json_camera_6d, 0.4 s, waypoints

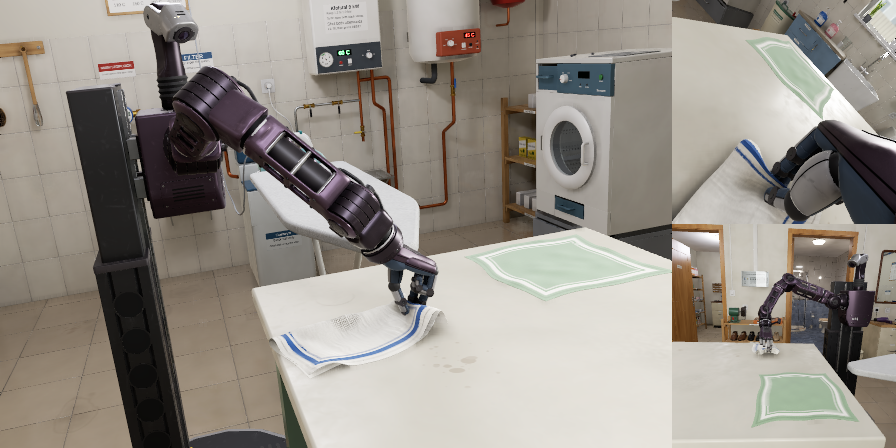R 122 129 961, 9 96 27, 92 -18 36, 1, tips 13 25 104, 20 38 104, 6 39 105, -9 34 48, -18 35 43. Camera 425, -9 -96 -27
{"arm": {"position": [0.122, 0.129, 0.961], "rotation": [-0.393, -0.219, 0.893, 0.916, -0.185, 0.357], "gripper": 0.001, "thumb": [0.013, 0.025, 0.104], "index": [0.020, 0.038, 0.104], "middle": [0.006, 0.039, 0.105], "ring": [-0.009, 0.034, 0.048], "little": [-0.018, 0.035, 0.043]}}

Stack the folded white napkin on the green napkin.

{"arm": {"position": [0.124, 0.125, 0.961], "rotation": [-0.393, -0.220, 0.893, 0.916, -0.184, 0.357], "gripper": 0.000, "thumb": [0.014, 0.041, 0.100], "index": [0.017, 0.031, 0.101], "middle": [0.004, 0.032, 0.101], "ring": [-0.008, 0.036, 0.047], "little": [-0.018, 0.035, 0.043]}}
